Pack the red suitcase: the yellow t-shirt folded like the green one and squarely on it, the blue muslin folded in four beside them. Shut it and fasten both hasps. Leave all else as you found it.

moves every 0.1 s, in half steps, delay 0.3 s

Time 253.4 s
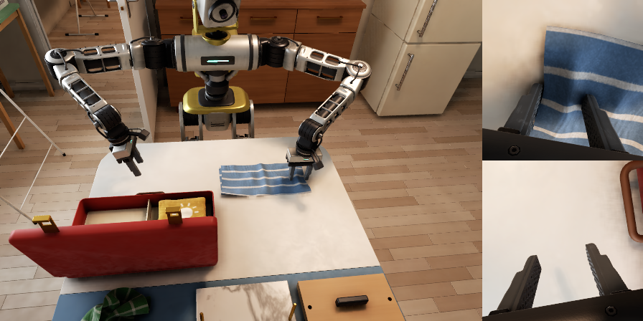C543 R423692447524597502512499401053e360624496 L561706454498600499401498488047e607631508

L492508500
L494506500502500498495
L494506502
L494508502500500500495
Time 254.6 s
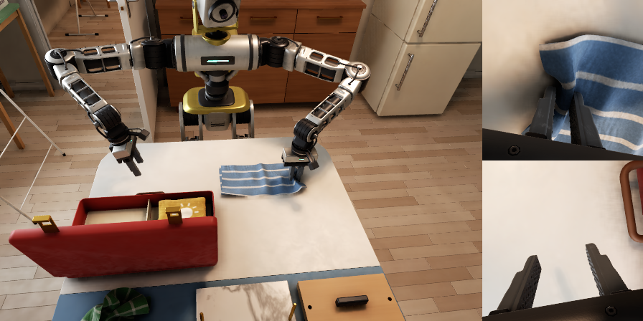C543 R423692447524597502512499401053e360624496 L557706454498600499401498488017e605631505

L492508502
L494508502500500502494
L496508502500500502494
L498510502502502500495
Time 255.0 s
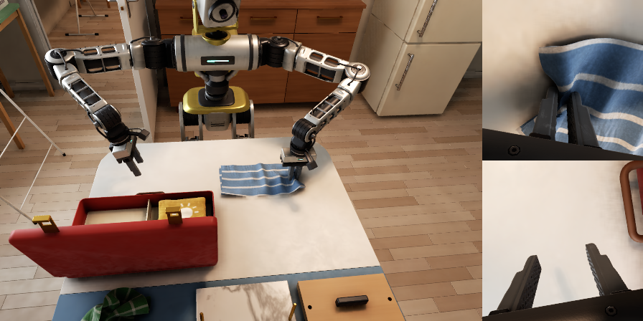C543 R423691447524597502512499401053e360624496 L556705454498600499401498487012e605631504

L498510500502502500495
L498508500500500500495
hold
L500508500
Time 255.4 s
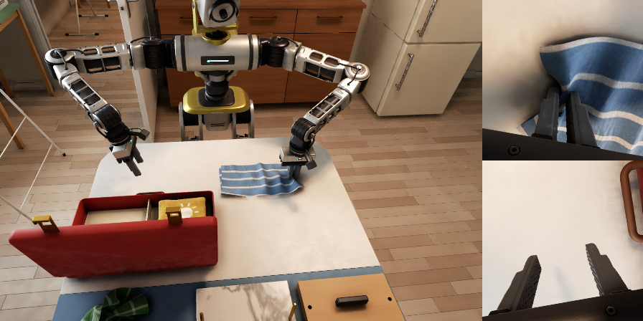C543 R423691447524597502512499401053e360624496 L555705454498600499401498488010e605631504

hold
hold
hold
hold
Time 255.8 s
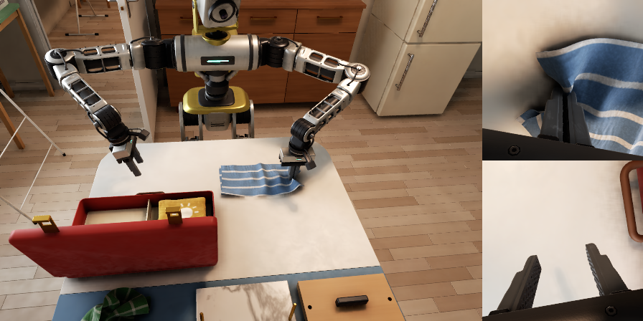C543 R423691447524597502512499401053e360624496 L555705454498600499401498488003e605631504

L500494500502500498500
L498482500
L496472500500502496500
L494468500500502494500
L490466498502500490500
L484464497502500490500
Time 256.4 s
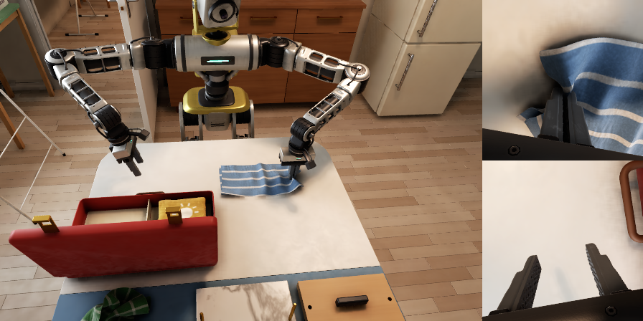C543 R423692447524597502512499401053e360624496 L555703454499600500401499488003e604630503

L482464497502500490500
L480466497502500488500
L476470497500500486500
L474474497500500488500
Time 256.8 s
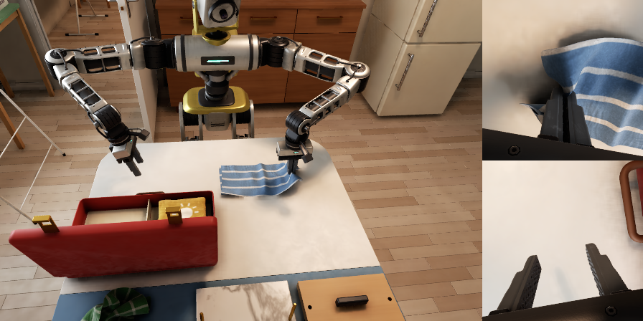C543 R423692447524597502512499401053e360624496 L552695453506600501401506488003e602627499

L474478497502500488500
L474480497502500488500
L474482497500500490500
L478486497500500492500
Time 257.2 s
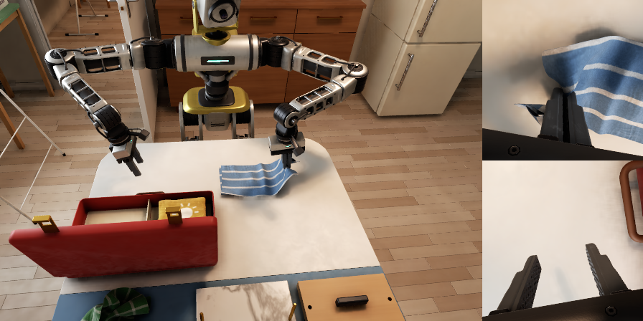C543 R423692447524597502512499401053e360624496 L547689453515599502402515488003e597625492

L488494498
L496498500
hold
hold
